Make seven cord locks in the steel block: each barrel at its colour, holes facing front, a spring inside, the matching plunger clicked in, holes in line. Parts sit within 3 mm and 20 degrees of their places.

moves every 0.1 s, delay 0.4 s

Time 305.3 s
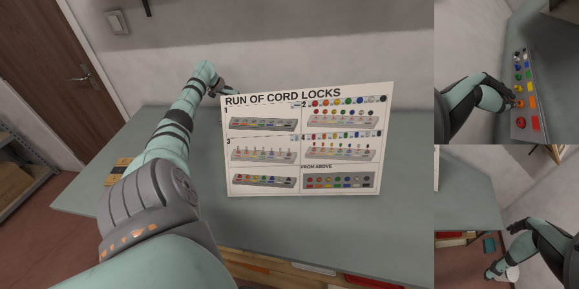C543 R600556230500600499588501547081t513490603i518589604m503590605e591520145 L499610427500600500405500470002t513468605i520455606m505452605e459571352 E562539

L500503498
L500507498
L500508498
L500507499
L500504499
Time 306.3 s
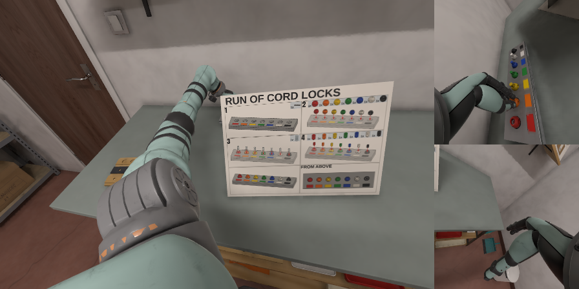C543 R600556230500600499588501547081t513490603i518589604m503590605e591520145 L500615426500600500405500470002t513467605i520455606m505452605e459573352 E562539

hold
hold
Lt500499500
Lt500501500i500499500m500499500
Lt500501500
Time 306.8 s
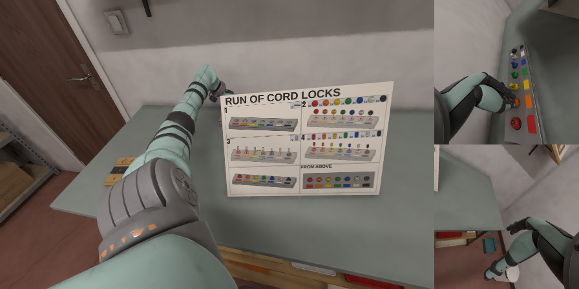C543 R600556230499600499588501547081t513490603i518589604m503590605e591520145 L500615427500600500405500470002t513467605i520455606m505452605e460573352 E562539

Lt500502500i500497500m500498500
Lt500503500i500497500m500497500
Lt500505500i500494500m500495500
Lt500504500m500497500
Lt500502500m500501500
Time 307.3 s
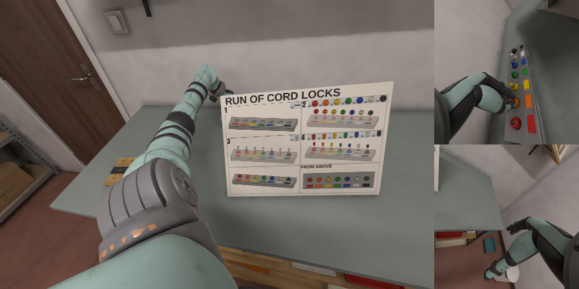C543 R600556230499600499588501547081t513490603i518589604m503590605e591520145 L500615427500600500405500470004t513469605i520454606m505451605e460573352 E562539

Lm500501500
L500497498m500501500
L500492498
L498486497i500501499
L491484490
L483485481500499499500
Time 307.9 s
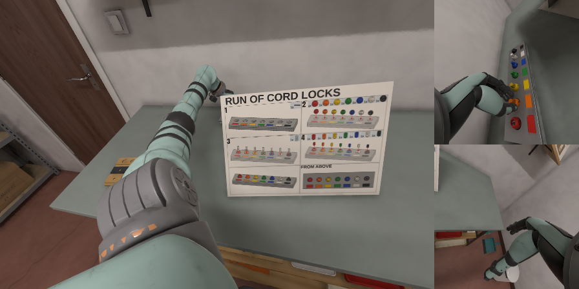C543 R600556230499600499588501547081t513490603i518589604m503590605e591520145 L500615427500600500405500470013t512473605i520448606m505448605e460573352 E562539

L475489471500497499500
L469493463499497500500e449515476
L465496460499497500500
L465499459499496500500
L466499459499497500500
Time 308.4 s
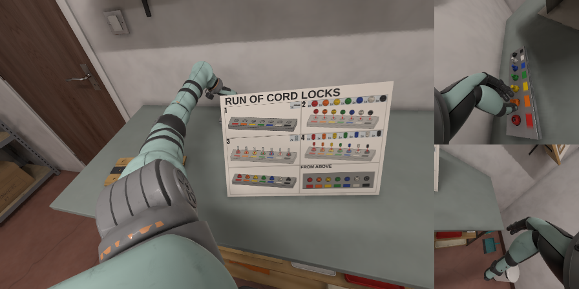C543 R600556230499600499588501547081t513490603i518589604m503590605e591520145 L495608421500600501405500468012t512473605i520449605m505448605e444576347 E562539

L465499460499497499500
L465499460498497499500e466507464
L465499460498497500500e469507461
L465499460499497500500e472505460
L465499460499496500500e474503458
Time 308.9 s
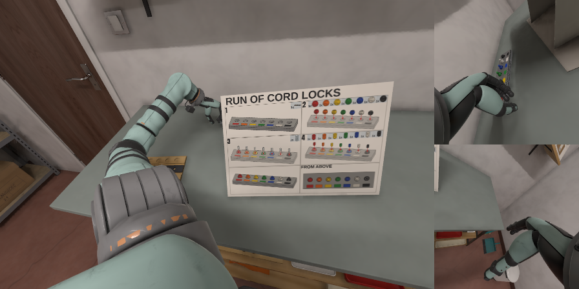C543 R600556230499600499588501547081t513490603i518589604m503590605e592520145 L477608400500600501407500462012t512473605i520449605m505448605e419582329 E562539

L465499460499496500500e476501456
L465499460499497500500e479500454
L465499460499497500500e483499453
L465499460499497500500e486497452
L465500460499497500500e490497451
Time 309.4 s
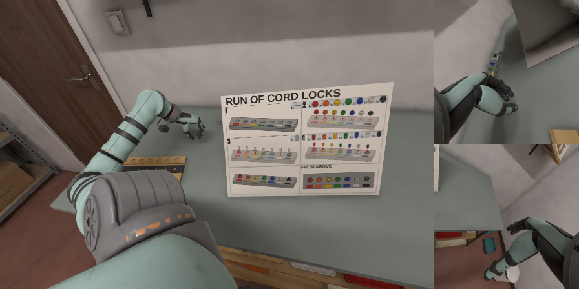C543 R600556230499600499588501547081t513490603i518589604m503590605e592520146 L461608381501600501410501456012t512473605i520449605m505448605e407585311 E562539

L466501462499496500500e494497452
L471507468499496500500e500502458
L478513474499497500500e505506466
L487515485499497500500e506507479
L495513495e506509491
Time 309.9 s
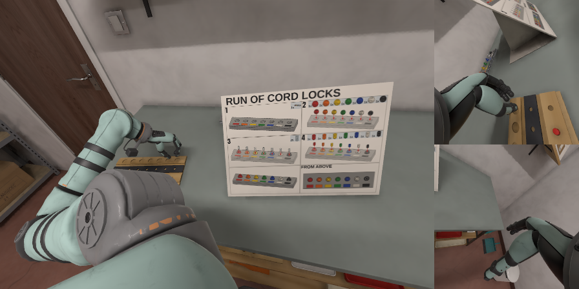C543 R601556231499600499588501547081t513490603i518589604m503590605e592520146 L440608357500600501414501450012t512473605i520449605m505448605e398585278 E562539

L498508499
hold
hold
hold
hold
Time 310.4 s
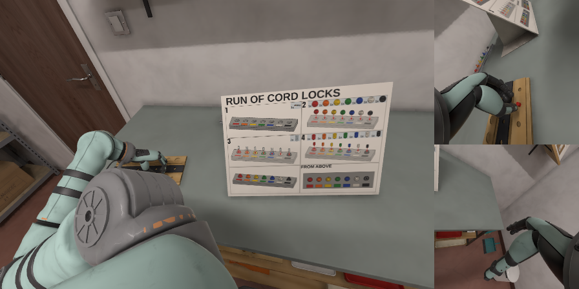C543 R601556231499600499588501547081t513490603i518589604m503590605e592520146 L432614348501600500416501445012t512473605i520449605m505448605e401588269 E562539

L500499499500499500500
L500499500
L500499501
hold
hold
hold
